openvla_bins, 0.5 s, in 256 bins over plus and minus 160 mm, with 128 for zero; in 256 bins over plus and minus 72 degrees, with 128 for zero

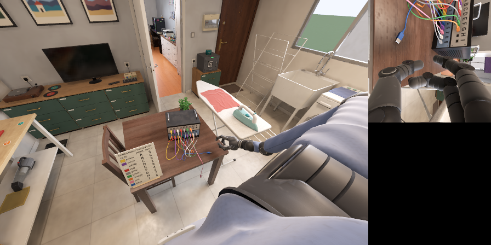R 293 158 1090, -63 -1 78, -22 -96 -19, 0, tips 0 -25 173, 15 17 178, -15 -27 129. Base. Camera 1738, 0 -72 -69

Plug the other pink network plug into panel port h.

161 154 128 155 128 81 0 128 131 126 128 128 128 128 129 122 128 128 128
